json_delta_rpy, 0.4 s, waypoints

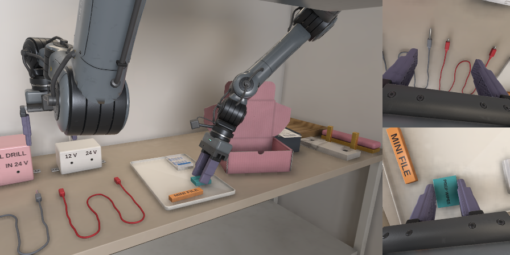R 393 -72 25, 7 44 -90, 99 -17 0, 39. L 542 295 155, 0 0 -100, -4 -100 0, 94. Base. Camera -241 382 380, 81 -53 -26, -54 -84 3

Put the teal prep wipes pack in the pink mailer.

{"right": {"position": {"x": 1.1, "y": -4.6, "z": 49.7}, "rotation": {"roll": 0.0, "pitch": -0.1, "yaw": -5.9}, "grip": 0.39}}
